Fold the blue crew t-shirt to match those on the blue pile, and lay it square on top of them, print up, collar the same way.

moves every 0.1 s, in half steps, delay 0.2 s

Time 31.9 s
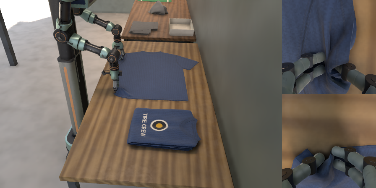C535 R460727584501600499500501600014t500483644i512513645m488514644e388637596 L456727690500600500403500523012t500516644i512486645m488486645e388630701

Rt500508497i500496499m500497499 L499504501t500496499i500503500m500503500
R499506501t500513495i500493498m500494498 Lt500495498i500504499m500504499
Rt500510497m500495499
R499502499t500510496i500492497m500492498 Lt500492497i500506498m500506498
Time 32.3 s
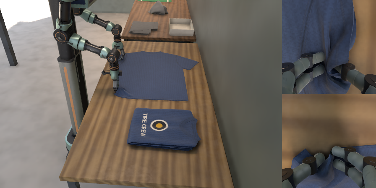C535 R460727584501600500500500600009t500486644i512512645m488513644e388637596 L456727690500600500403500523011t500515644i512486646m488487646e388630701

R499502499t500507497i500493498m500493498 L499502499t500491497i500507498m500506498
R499504499t500508497i500492498m500492498 Lt500485494i500512496m500511496
Rt500507497i500493498m500493498 L499502499t500485492i500512495m500512495
Rm500494499 Lt500486493i500511496m500512496
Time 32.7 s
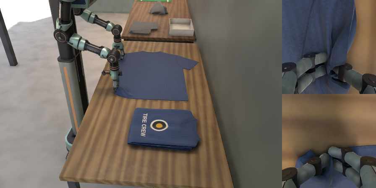C535 R460727584500600500500500600000t500494642i512507644m488508644e388637596 L456727690500600500403500523001t500509643i512491644m488491644e388630701

Rt500506498i500495498m500495499 L500504500t500488494i500510496m500510496
Rt500504499i500497499m500496500 Lt500490495i500509497m500508497
hold
R499506499t500509496i500492497m500492497 Lt500482490i500514494m500514494
Rt500511495i500491497m500491497 Lt500481489i500515493m500515493
R499504499t500519489i500484493m500484493 Lt500477486i500518491m500518491
Rt500522487i500482491m500481492 Lt500476486i500519491m500518491
Rt500522486i500481490m500481491
hold
Rt500522486m500481491
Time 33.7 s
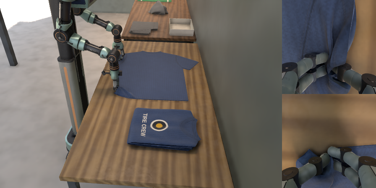C535 R460727584501600500500500600000t500495642i512506644m488508644e388637596 L456727690500600500403500523000t500509643i512492644m488492644e388631701

hold
hold
L497504500
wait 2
R497500494503500500500 L496498499499500501500
R494494492506500500500 L491492497496500502500
R490490490507500501500 L490488496493500502500
R489488492508500500500 L489486495492500500500m500519491
R487488493508500500500 L487488496
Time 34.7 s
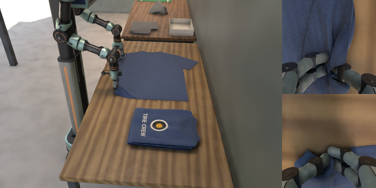C535 R459727583501600501500499600000t500495642i512506644m488507644e387637594 L456727690500600499403500523000t500509643i512491644m488492644e387630701

R486490495507500501500 L483490498494500500500
R484492493506500500500 L482492496494500500500
R480494495506500500500 L479494496496500502500
R477494495 L476496496496500502500
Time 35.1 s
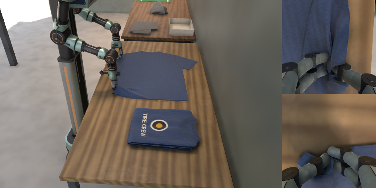C535 R456724582500600507500493600000t500495642i512506644m488507644e383637590 L453724688500600493403501523000t500509643i512491644m488492644e384627704

R476494496504500498500 L474494498494500500500
R472496498506502500500 L470494499494500500500
R470496499 L470496499494500500500
R469496498503500500500 L469498501494500500500
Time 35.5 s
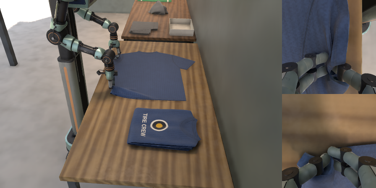C535 R452723581501599510500490599000t500495642i512506644m488507644e379636587 L448723688499600490403501523000t500509643i512491644m488492644e381625704

R469496501504500498500 L470498502496500502500
R469498501506500500500 L470496502496500502500
R469498501 L472496501496500502500
R470498502503500500500 L472498503496500502500
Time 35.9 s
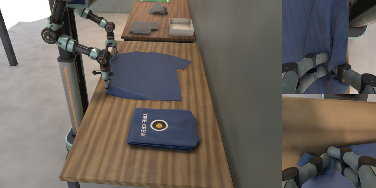C535 R445723581501599514501486599000t500495642i512506644m488507644e372633584 L441722688499599487403502522000t500509643i512492645m488492644e376621707

R472498503503500500500 L475500503497500500500
R475498503503500500500 L476500505497500500500
R479500502503500500500 L480500503497500500500
R489500500
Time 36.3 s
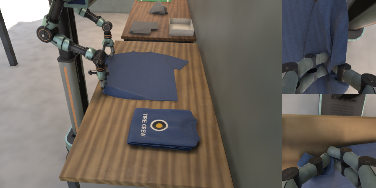C535 R440722582501599516501484599000t500495642i512506644m488507644e369630583 L436722688498599484403502522000t500509643i512492645m488492644e374618709

R497500500 L497500500
hold
hold
hold
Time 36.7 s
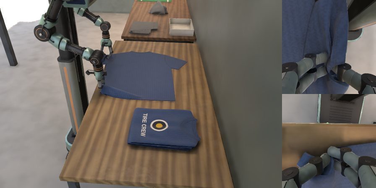C535 R437722582501599517501483599000t500495642i512506644m488507644e366629583 L434722688498599483403502522000t500509643i512492645m488493644e372617710

L500498500
hold
R500496500 L500496500
R503490500 L504488501
R507484501 L508478500
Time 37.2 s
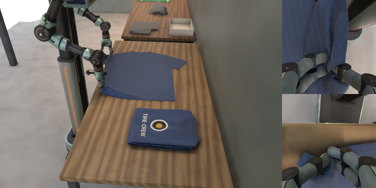C535 R437722582501599517501483599000t500495642i512506644m488507644e366629583 L434722688498599483403502522000t500509643i512492645m488493644e372616710

R511480500501500499500 L511472500
R511478500 L511472500
R513476498 L514470500
R516476498503500500500 L518468498
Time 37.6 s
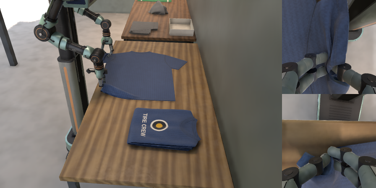C535 R438719582502598517501482598000t500495642i512506644m488507644e366629583 L435718688499599483403502522000t500509643i512492645m488493644e372616710

R518476498 L520468500
R518476498 L523470500503498500500
R524476498 L527470501
R527480498500498503500 L530470498
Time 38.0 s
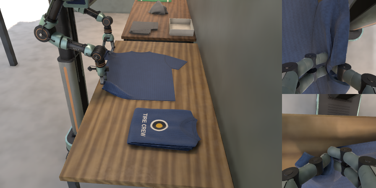C535 R441714582502598519501481598000t500495642i512506644m488507644e367629582 L439711688498599483403502522000t500509643i512492645m488493644e372615712

R530480498499500504500 L532472498501500501500
R532478498497500506500 L537472496502498504500
R538480498497500506500 L542472496503498506500
R541484498497500506500 L547474498
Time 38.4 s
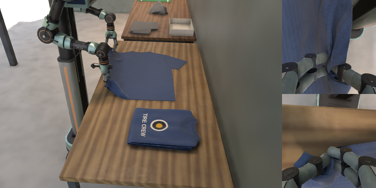C535 R447710582500598518501482598000t500495642i512506644m488507644e370632582 L445705688498599485402502521000t500509643i512492644m488493644e374617712

R541488498497500506500 L551478496504500504500
R542492496497500509500 L551482496503498506500
R544498498499500513500 L551490496503498508500
R545504496498500517500 L554496496504500510500
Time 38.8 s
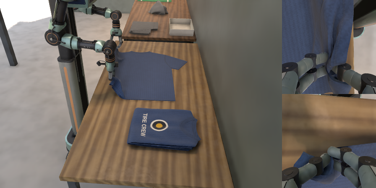C535 R456706581495599516501484599000t500495642i512506644m488507644e382637585 L456700687495599487402497520000t500509643i512492644m488493644e383626711

R545506496499498518500 L554502496505500513500
R545506496499498518500 L554506496505500515500
R542508496498500520500 L554508496506498517500
R538510498498500520500 L554510496506498517500i500519491
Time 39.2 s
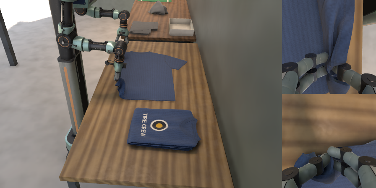C535 R464707581484598515502485599000t500495642i512506644m488507644e394641585 L465700687488599489402490520000t500509643i512492644m488493644e393633709

R532510498499500518500 L548512496505500515500
R530512498499498518500 L547514498505500515500
R525516499499498516500 L542518496506500517500
R523520500499500516500 L540522496505500518500t500476485
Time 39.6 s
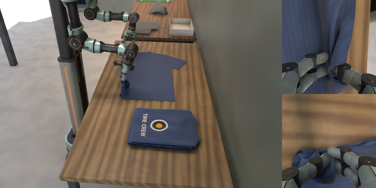C535 R471710580470594514504487599000t500495642i512506644m488507645e409643584 L476703686476597493404478519000t500509643i512492644m488493644e410640705

R521520498499500516500 L535526498505500518500
R518520498499498516500 L532528498506500517500
R516520498499498516500 L528530497505500515500
R513520498499500513500 L523528500503500514500
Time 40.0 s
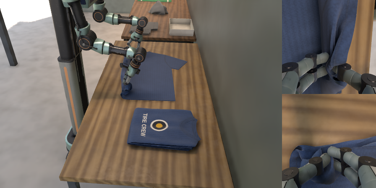C535 R476714580459590513505488599000t500495642i512506644m488507645e422642583 L484708686463593496408464517000t500509643i512492644m488493644e426642701

R511518500499500513500 L518528501503500514500
R508518500500500511500 L516528501505500513500
R507518498500498511500 L513528498503500511500
R504516498499498510500 L510526498503500508500
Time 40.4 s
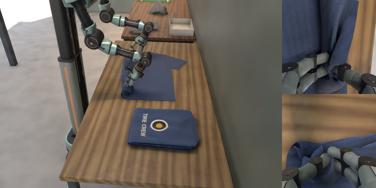C535 R479718580450585512506489599000t500495642i512506644m488507645e433640581 L489714686453588499413454516000t500509643i512493644m488493644e439642698

R504514498499500510500 L507524498503500508500
R503512500499500507500 L506520500503500508500
R500506500500500503500
hold
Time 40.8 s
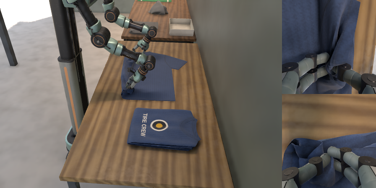C535 R481722580443581511506490599000t500495642i512506644m488507645e445635579 L491720686446584501417446515000t500509643i512493644m488493644e450640695

hold
hold
hold
hold
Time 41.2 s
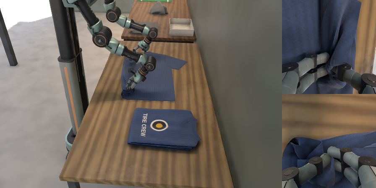C535 R480722580443581512506490599000t500495642i512506644m488507645e445635579 L491720686445584501417446515000t500509643i512493644m488493644e450640695

R499498499 L497498500
hold
hold
hold
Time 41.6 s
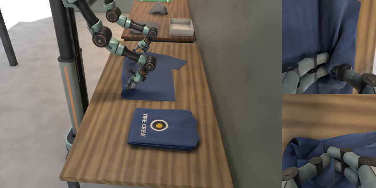C535 R481722580443581512506490599000t500495642i512506644m488507645e445635579 L491720686445584501417446515000t500509643i512493644m488493644e450640695

hold
hold
L500498500
R497498500
R492496500500500503500 L497496500
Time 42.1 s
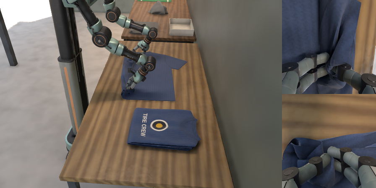C535 R480722580443581512506490599000t500495642i512506644m488507645e445635579 L491720686445584501417446515000t500509643i512493644m488493644e450640695

R486494500500500506500
R484492502502500507500 L494498500
R482492502502500507500 L494498500
R480492500500500508500 L494498500
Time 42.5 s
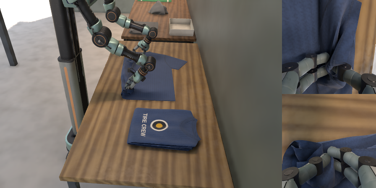C535 R479722580441580512506490599000t500495642i512506644m488507645e445635579 L491720686445584501417446515000t500509643i512493644m488493644e450640695

R480492500500500508500 L494498500
R480490500500500508500 L493498502
R479490502502500510500 L493496502
R479492502502500510500
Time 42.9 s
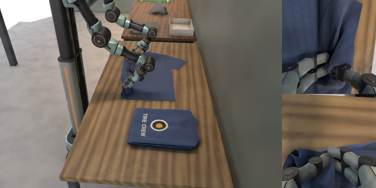C535 R475720580436576512507490599000t500495642i512506644m488507645e444636579 L490720686445584501417446515000t500509643i512493644m488493644e449641695

R483492500500500508500 L494498500
R486494500500500506500
R490496502
R493496502500500503500 L497498500
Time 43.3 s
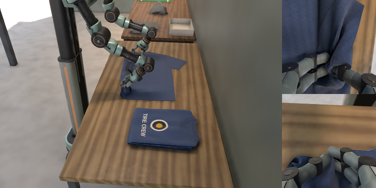C535 R472719580432572513507490599000t500495642i512506644m488507645e444636579 L489720686445584501417446515000t500509643i512493644m488493644e448641696

hold
hold
hold
hold
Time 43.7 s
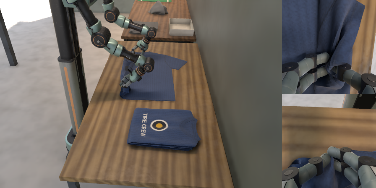C535 R471718581430571513508490599000t500495642i512506644m488507645e443636579 L489720686445584501417446515000t500509643i512493644m488493644e448641696

hold
R508502500500500494500 L500498500
R518506498500500492500
R524508498498500490500 L500498500
R523508497498500490500 L501498501
R520504497500500489500 L503498500
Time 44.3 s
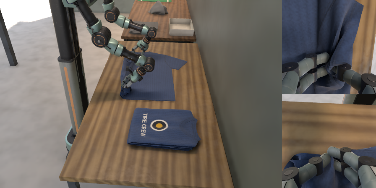C535 R474720580434574512507490599000t500495642i512506644m488507645e445635579 L489720686445584501417446515000t500509643i512493644m488493644e448641696

R514502497501500490500 Lt500478487i500517492m500516492
R508500497500500492500t500516491i500487494m500486494 L501498499t500481490i500514494m500513494
R508498497t500502499i500498499m500497499 Lt500483491i500512495m500512495
R506498494498500496500t500492503i500506502m500505502 L503496500t500488494i500508497m500508497
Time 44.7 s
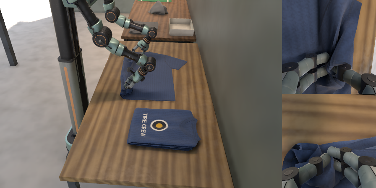C535 R478721580439578513506489599000t500495642i512506644m488507645e445635579 L490720686445584501417446515000t500509643i512493644m488493644e449641696

R506498494t500489503i500510502m500508502 Lt500499499i500499500m500498500
R501498493500500497500t500487503i500511502m500510501 L503496500t500507502i500492502m500492502
R504498493500500497500t500493501i500507501m500506500 L503496500t500508502i500491502m500491502
R501498493500500497500t500495500i500505500m500505500 L503494500t500511502i500489502m500489502
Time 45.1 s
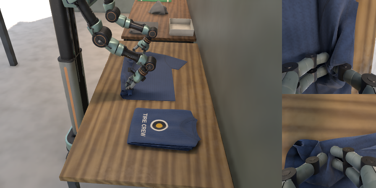C535 R479721579440579512506490599009t500487645i512512646m488513646e445635579 L491720686445584501417446515002t500510643i512491645m488491645e449640695

R501496493498500496500t500497500i500504500m500504500 L503494500t500506501i500494501m500494501
R501496493t500496500i500504500m500504500 L503494500t500506500i500494500m500494500
R504496493500500497500t500496500i500504500m500504500 L504494498
R506498494501500496500t500495500i500504500m500504500 L504494498t500504500i500495500m500495500
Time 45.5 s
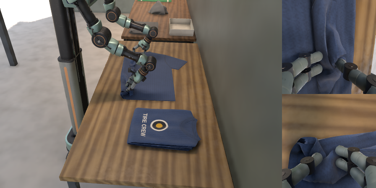C535 R480721577442581512506490599022t500480645i512519647m488519646e444636578 L492719686445584501417446515022t500520646i512481647m488481647e450640695

R507498496500500494500i500504500m500504500 L506492500499500499500t500503500
R507496496498500490500t500496500i500504500m500505500 L506492500498500493500t500505500i500495500m500495500
R508492497497500486500t500496500i500504500 L506490500498500487500
R507488498497502483500t500495500i500504500m500505500 L507488498498500484500t500505500i500495500m500495500
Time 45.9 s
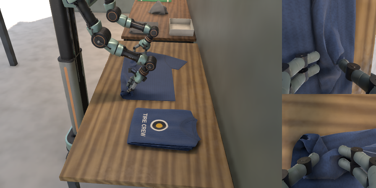C535 R482720576445582512506490599032t500475646i512524647m488524646e444636578 L493718685446584501417447515031t500524645i512476647m488477647e451640695

R508484497497502480500i500504500 L510484498498500482500
R513480495497502480500t500496500i500505500m500505500 L514482500498500482500t500505500i500495500m500495500
R515478495497502483500t500497500 L517480500497500483500
R517474497497502483500t500495500i500505500m500505500 L521478498497500483500t500505500i500495500m500495500
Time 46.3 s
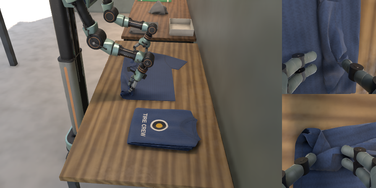C535 R485718575457590510506491599043t500470646i512529647m488529647e435639579 L496715685458591499410458516042t500530646i512471647m488471647e445641697

R517472497497502483500 L521476498498500484500
R518470495495502482500t500495500i500505500m500505500 L521474498498500484500t500505500i500495500m500495500
R518470495495502482500 L523474500497500483500
R520468497498502482500t500495500i500505500m500505500 L524474498497498483500t500505500i500495500m500495500
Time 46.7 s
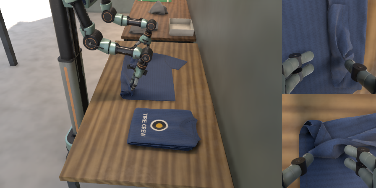C535 R489713574467594509506493600051t500465646i512533647m488533647e431640580 L501711685467594498407468516051t500535645i512467647m488467647e442642698

R520470497498502484500 L523474497498498484500m500496500
R513480498498500490500 L514482497500500489500
R504492498498500496500
hold
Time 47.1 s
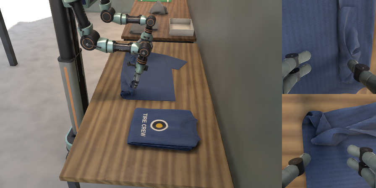C535 R494707574479598507507494600061t500460646i512538647m488538647e427641581 L506706684479598496403480516061t500540645i512462647m488462647e440642699

hold
R490500502t500501500i500499500m500499500 L483500500503486500500
R484500502 L466500501507472501500
R479498502499500499500t500504500i500497500m500497500 L458500501507464501500
R480498500t500502500i500498500m500498500 L458498501508464500500
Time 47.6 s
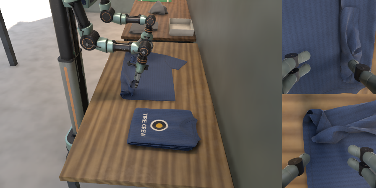C535 R493707574480598507507495600061t500460645i512538647m488538647e426641581 L504706684479598497403480510061t500540645i512462647m488461647e437642699

R482500502497500500500t500505500i500496500m500496500 L460500501508464500500
R483502500t500501500i500499500m500499500 L463502501510464501500
R483502500499502501500 L466502501509464503500
R483504500t500501500i500499500m500499500 L467502499507464501500
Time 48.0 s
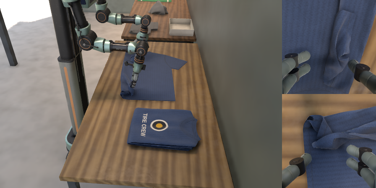C535 R489707574480598505507496600054t500464646i512536647m488536647e422642583 L496706684480598497404480483061t500540645i512462647m488461647e429643699

R483502500497500500500t500501500 L467504499508464500500
R483502500 L466504501510464501500
R483502500i500499500m500499500 L469504501510466501500
R483504500 L472504501508466500500
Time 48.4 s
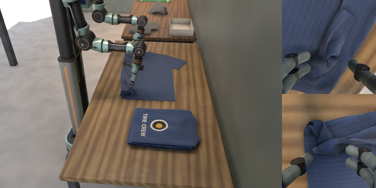C535 R487708574480598505507497600053t500465646i512535647m488535647e420642583 L491707684480598498410480461061t500540645i512462647m488461647e424643699

R483506500497502500500t500504499i500497499m500497499 L473504499508464500500
R486506500t500502500i500497500m500497500 L475506501507464501500
R484506502t500505499i500496499m500496499 L475506501507466501500
R484504502t500501500i500498500m500498500 L475506501508466500500
